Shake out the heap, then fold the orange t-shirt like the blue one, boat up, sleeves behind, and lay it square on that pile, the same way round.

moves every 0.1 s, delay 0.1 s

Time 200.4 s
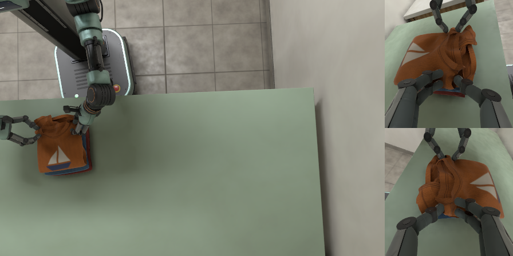C586 R354786264570570488518466408012t500487642i512516644m488515644e297740349 L391785270439570462482534592013t500514643i512484644m488484645e410741370

R499499503t500514494i500488496m500487496 L499499503t500486494i500513496m500513496
R499499504t500510497i500491498 L500499503t500493498i500508499
R499499504t500511496i500491497m500488496 L500499504m500508498
R499499504t500512495i500489496m500487495 L500498504t500491497i500508498m500510497
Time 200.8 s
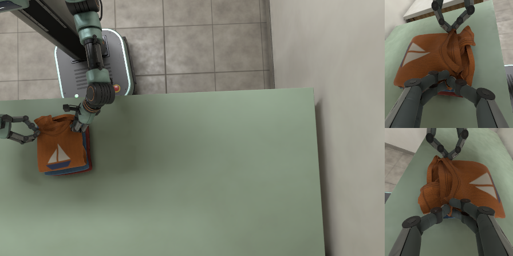C586 R353785265570570488518466408000t500494640i512509643m488511644e297740349 L391785271439570462482534592000t500505640i512493643m488492643e410740371

Rt500513494i500488496m500486495 L499498504t500490496i500509497
R500499503m500485494 L499499503t500489495i500510496m500512496
R500499503t500514493i500487495m500484494 L499499503t500487494i500512495m500513495
R499499503t500515492i500487494m500484493 L500499503t500486493m500514494
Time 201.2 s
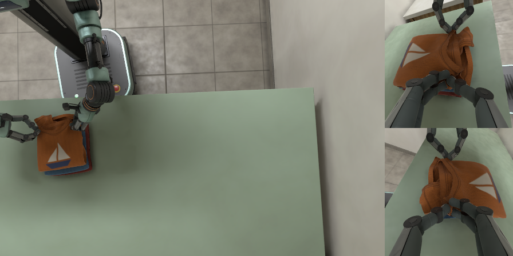C586 R353785266570570488518466408000t500494641i512508644m488511645e297740350 L390785272439570462482534592000t500504641i512494644m488492644e409740372

R499499503i500487494m500483493 L500499504t500485492i500513494m500515493
R499499503t500515492i500486494
R500499503 L499499502i500514494m500516493
hold
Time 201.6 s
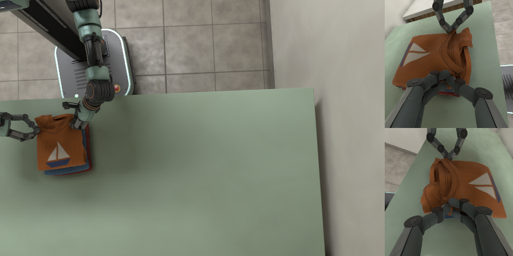C586 R353785266570570488518466408000t500495641i512507644m488509645e296740351 L390785273439570462482534592000t500504641i512494644m488492645e409740373

Rm500483492 Lt500485491
Rt500516491 Lt500484491i500514493
Ri500486493 Lm500516492
hold
hold
hold
L500499502
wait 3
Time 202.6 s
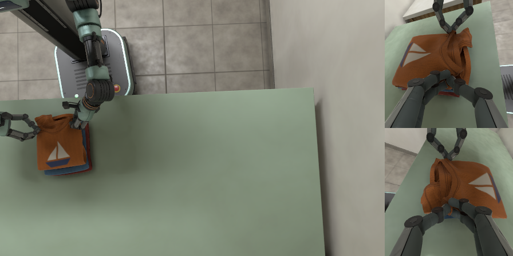C586 R353785267570570488518466408000t500495641i512507645m488509645e296740352 L390785273439570462482534592000t500504642i512495645m488493645e409740373

L500499501
R500498502 L500498501
R500495503499500500500 L500496502499500500500
R499493503 L500493503498500500500
R499491504498500499500 L499491504
R499489504 L499490505498500500500
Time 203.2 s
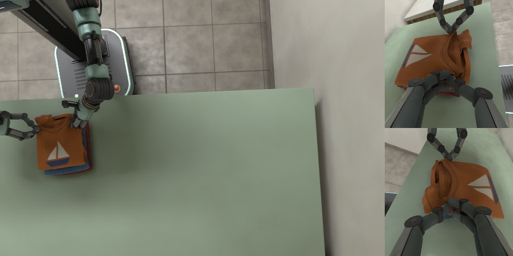C586 R353783267570570487518465408000t500495641i512507645m488509645e296740353 L390783274439570461482536592000t500504642i512495645m488493645e409740374

R499490504498500500500 L499490504
R499491503 L500491503499500500500
R500495502 L500495502499500500500
R500498501
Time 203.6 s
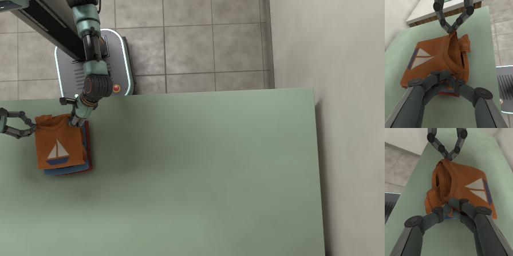C586 R353780268571569486518463409000t500495641i512507645m488509645e296739355 L390780275439569460482537591000t500504642i512495645m488493645e409739376

R500499501
hold
R500499502 L499499502
R499501505 L499500505
R498502508 L499502508
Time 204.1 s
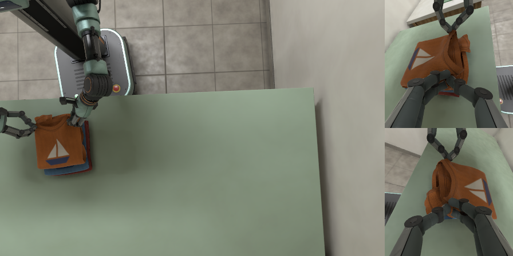C586 R353780269571569486518463409000t500495641i512507645m488509645e296739355 L390780275439569460482538591000t500504642i512495645m488493645e409739377

R497503509 L499503509
R497504509 L499503508
R498504507 L499504507
R499504506 L500504506
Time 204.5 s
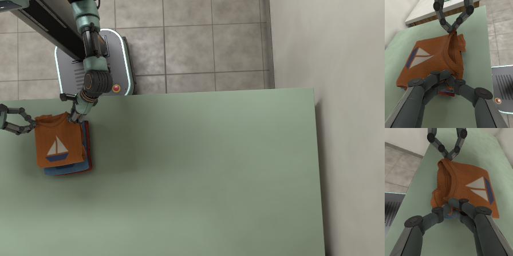C586 R352781272571569486518463409000t500495641i512507645m488509645e295738358 L389781278439569460482538591000t500504642i512495645m488493645e408739380

R499505505 L500505505
R499505504 L499505504
R499505503 L499505503
R500505503t500514493i500487494m500485493 L499505502
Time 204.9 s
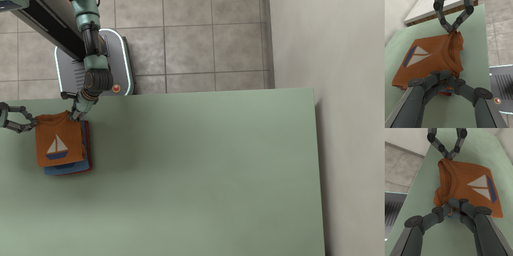C586 R351784274571569486518463409000t500496641i512507645m488509645e294738360 L389783280439569460482538591000t500504642i512495645m488493645e408738381

Rt500511494i500489495m500487494 L500503503t500489495i500509496m500512495
R500500502t500510495i500490496m500488495 L500500503501500500500t500500501i500500499m500502499
R499499503t500506498i500494498m500491497 L500499503t500508503i500494501m500496501
R499499504501500500500t500496501i500501500m500499499 L499499503t500512504i500491502m500493501
